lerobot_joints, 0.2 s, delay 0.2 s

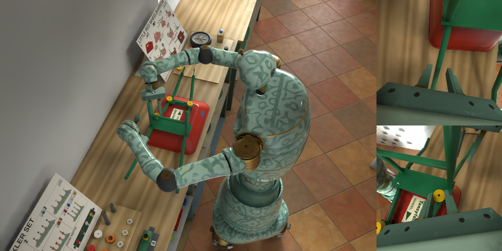R joints 92 13 -83 58 -88 98 -109, 541 16 973, -34 56 -75, 86 51 0, 26. L joints 90 39 -83 81 -108 95 -88, 561 178 932, -5 -34 -94, -99 15 0, 34. Torso joints 291. Base. Camera 68 1038 2391, 17 -57 -80, -96 -30 0
{"right_j1.pos": 91.8, "right_j2.pos": 13.0, "right_j3.pos": -83.3, "right_j4.pos": 58.2, "right_j5.pos": -88.4, "right_j6.pos": 97.5, "right_j7.pos": -108.7, "right_grip.pos": 24, "left_j1.pos": 90.2, "left_j2.pos": 39.1, "left_j3.pos": -83.4, "left_j4.pos": 80.6, "left_j5.pos": -108.5, "left_j6.pos": 94.8, "left_j7.pos": -87.6, "left_grip.pos": 31, "t1.pos": 291.1, "forward.pos": 0.0, "left.pos": 0.0, "turn_left.pos": 0.0}

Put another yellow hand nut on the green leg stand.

{"right_j1.pos": 91.4, "right_j2.pos": 12.9, "right_j3.pos": -83.4, "right_j4.pos": 58.1, "right_j5.pos": -88.5, "right_j6.pos": 97.3, "right_j7.pos": -108.8, "right_grip.pos": 0, "left_j1.pos": 89.1, "left_j2.pos": 38.8, "left_j3.pos": -83.5, "left_j4.pos": 80.0, "left_j5.pos": -108.6, "left_j6.pos": 93.6, "left_j7.pos": -87.8, "left_grip.pos": 31, "t1.pos": 291.1, "forward.pos": 0.0, "left.pos": -0.1, "turn_left.pos": 0.0}
